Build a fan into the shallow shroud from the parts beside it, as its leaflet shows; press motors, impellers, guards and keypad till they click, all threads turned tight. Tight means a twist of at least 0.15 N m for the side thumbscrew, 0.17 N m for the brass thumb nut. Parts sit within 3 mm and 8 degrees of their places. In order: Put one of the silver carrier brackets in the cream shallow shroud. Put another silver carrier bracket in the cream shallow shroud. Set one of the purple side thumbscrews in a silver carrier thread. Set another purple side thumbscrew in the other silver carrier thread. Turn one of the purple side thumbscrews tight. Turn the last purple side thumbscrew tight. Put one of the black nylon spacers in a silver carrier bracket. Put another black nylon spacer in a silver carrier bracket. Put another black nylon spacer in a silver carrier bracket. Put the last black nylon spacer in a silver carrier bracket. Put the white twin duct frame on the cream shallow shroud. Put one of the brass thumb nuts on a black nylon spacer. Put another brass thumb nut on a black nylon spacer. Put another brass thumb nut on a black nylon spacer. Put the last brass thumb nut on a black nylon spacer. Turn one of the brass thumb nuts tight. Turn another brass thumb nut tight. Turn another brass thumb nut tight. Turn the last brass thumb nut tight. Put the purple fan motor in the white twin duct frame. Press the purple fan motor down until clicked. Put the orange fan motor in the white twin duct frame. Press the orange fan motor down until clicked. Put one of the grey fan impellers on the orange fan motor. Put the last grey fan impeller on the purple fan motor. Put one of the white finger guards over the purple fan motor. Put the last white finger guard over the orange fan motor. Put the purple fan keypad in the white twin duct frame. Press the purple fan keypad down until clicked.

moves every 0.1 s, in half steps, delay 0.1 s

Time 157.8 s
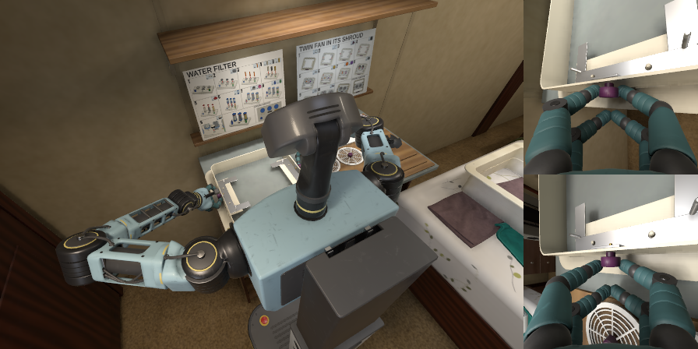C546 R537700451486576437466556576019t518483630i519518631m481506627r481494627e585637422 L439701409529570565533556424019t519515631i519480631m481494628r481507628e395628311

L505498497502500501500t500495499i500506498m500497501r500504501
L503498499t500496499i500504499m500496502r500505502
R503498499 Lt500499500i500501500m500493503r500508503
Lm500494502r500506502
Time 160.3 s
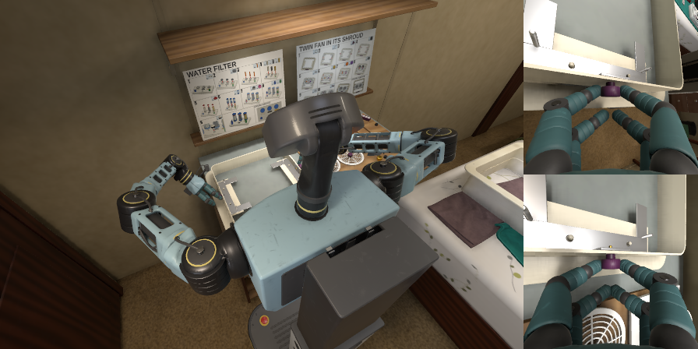C546 R536700451449582526465453581019t518483630i519517630m481506627r481494627e625631396 L440701408564575484536453419020t519517630i519482631m481493627r481507627e407633344

R494492505398500458500m500491496 L508490494602500542500
R496496505398498456500 L501492496604502543500
R498498506404500460500 L495494496599502539500e472488395
R499500504420500467500 L492496498582502532500
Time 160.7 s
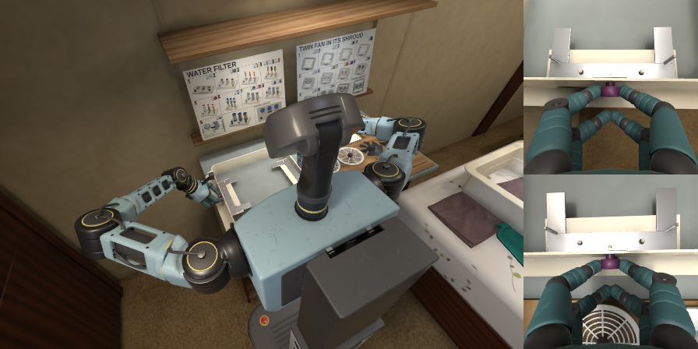C546 R536700451470592475460512591018t518482631i519517631m481506627r481494627e607632413 L440701408542586530541512409019t519517630i519482631m481494627r481506627e397626323

R501502502437500472500t500511496i500484494m500493497r500507497 L494498498564502524500t500491497i500517494m500507497r500493497
R504502501460500481500t500503499i500494498m500498499r500502499 L502500494541502515500t500496499i500505498m500502499r500498499
R504502499478500489500t500499500i500501500m500501500r500499500 L506500494525502508500t500501500i500498500m500499500r500501500
R503500497495500496500t500497500i500503500m500503500r500497500 L506500494508500502500t500503500i500496500m500497500r500503500
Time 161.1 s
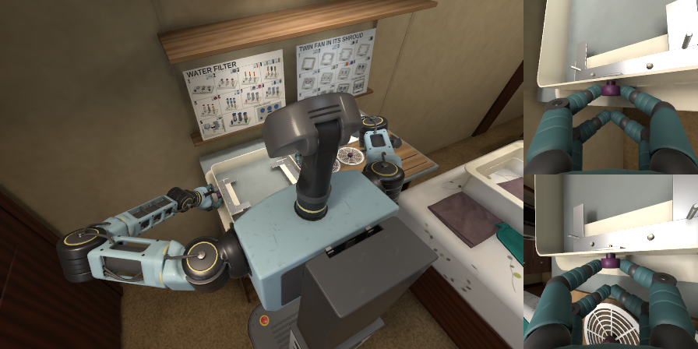C546 R536700451485578439466553577019t519482631i519518631m481506627r481494627e586637422 L439701410529572563534553423020t519518631i519482631m481494627r481506627e395627312

R501498496508500502500t500495500i500505500m500505500r500495500 L504498495493500496500t500504500i500495500m500496500r500504500e500502506
R499496496528500511500r500496500 L507494498472500489500
R498492493550500520500t500499500i500502500m500504501r500496501 L508492500450500480500t500501500i500499500m500491502r500509502
R499490489580500533500t499500500m500508502r500492502 L510494501420498467500m500490503r500510503
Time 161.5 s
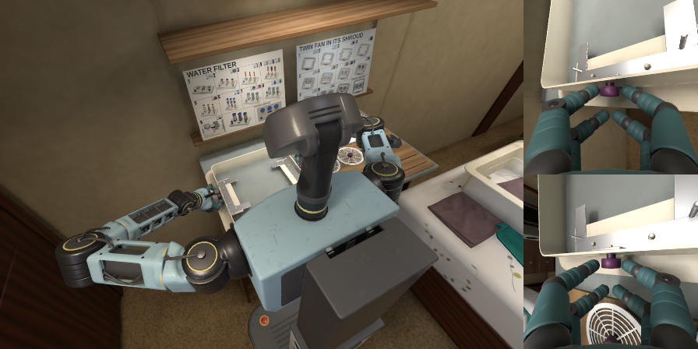C546 R536700450485579441465552578029t519478631i519522631m481510627r481489627e586637422 L439700409530573562535552422028t519522631i519477631m481490628r481510628e395627311

R500490487604500544500t500500501m500510503r500491503 L511496499396500456500t500501501m500490503r500510503
R502492486620500552500t500499500m500509503r500491503 L509496499380500446500m500493502r500507502
R504496489623500555500m500506502 L504496499377500443500t500501500
R505498491608500550500m500504501r500496501 L500500500392500450500
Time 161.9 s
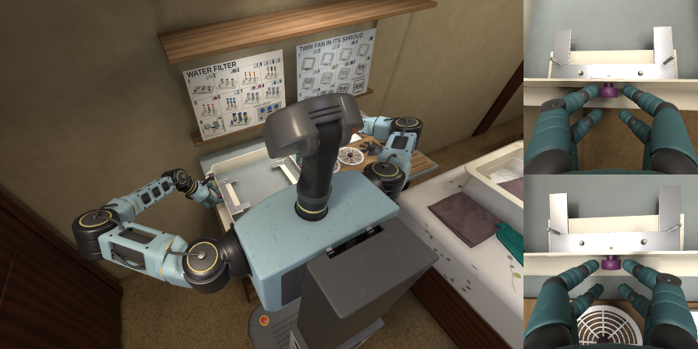C546 R536700450466593488460497592030t518477631i519523631m481519630r481481630e612632409 L440701408547586519541497409030t519523631i519477631m481480631r481520631e399626328

R504502493586498541500t500505500i500495500m500496501r500504501 L498504499414500459500t500494500m500504500r500496500
R502502494556498528500m500496500r500504500 L499506498443500474500t500495500
R501502496533498516500t500505500i500495500m500495500r500505500 L499504496469500486500t500495500m500505500r500495500
R499500496513498506500t500501499i500498499m500498499r500502499 Lt500498499i500506499m500503499r500497499
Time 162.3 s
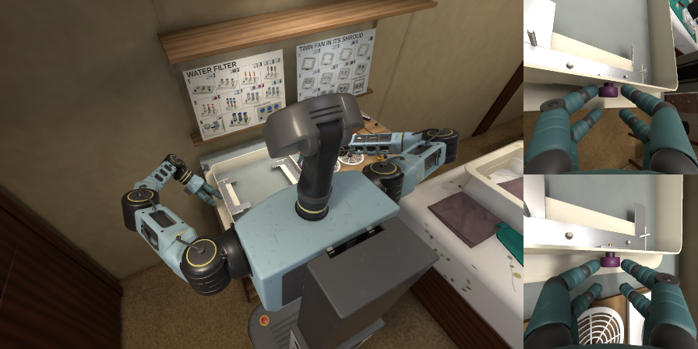C546 R536700451445576535468442575023t518480631i519520631m481519631r481481631e627631393 L440700408569568476532441426026t519519631i519477631m481481631r481519631e412636349

R499498496498498499500t500505498i500490497m500491497r500509497 L500502494501500503500t500494498i500513497m500509497r500490497
R497496495481500492500t500510496i500482493m500484494r500516494 L501500496518500510500t500489496i500521493m500516494r500484494
R497492497465500485500t500513495i500478491m500482492r500518492 L504496495536500518500t500487495i500523491m500518492r500482492
R497490497443500476500 L504492495559500526500m500513494
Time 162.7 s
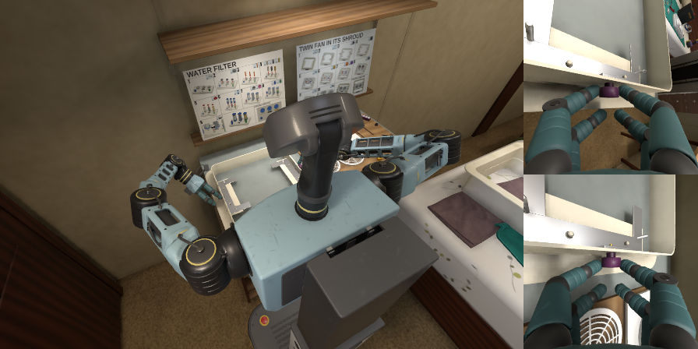C546 R536701451443574536468440573020t518482630i519518631m481511629r481489629e628631392 L440701408569567474532439427020t519516630i519480631m481490628r481510628e413637350

R496490499422500468500t500514496m500491496r500509496e437498581 L506490495578500532500t500487495i500522491r500491496e424444393
R496490501405500460500t500514495e448496566 L507490496593500539500m500509496e431448376
R494492505398498456500e375500614 L507488496602500542500t500488496e445460372
R494494505396498456500 L506492494604502543500i500521492m500508497r500492497e459474383
